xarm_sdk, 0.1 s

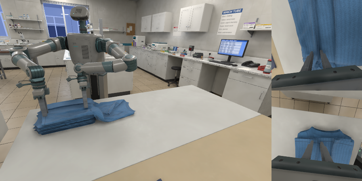R 693 54 88, 6 4 -100, -81 -58 -7, 30. L 554 250 90, 30 21 -93, -76 -54 -36, 30. Base. Camera 1290 721 555, -91 -15 -38, -18 98 4
right.set_servo_cartesian([693.0, 54.5, 87.7, -175.8, -0.1, -54.7])
right.set_gripper_position(199)
left.set_servo_cartesian([554.4, 250.2, 90.2, -158.8, -0.3, -54.6])
left.set_gripper_position(199)
base.move(0.0, 0.0, 0.0)

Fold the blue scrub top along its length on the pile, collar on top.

right.set_servo_cartesian([683.5, 48.1, 87.5, -172.6, -0.1, -54.7])
left.set_servo_cartesian([544.4, 242.5, 90.5, -158.1, -0.1, -54.5])
base.move(0.0, -0.1, 0.0)
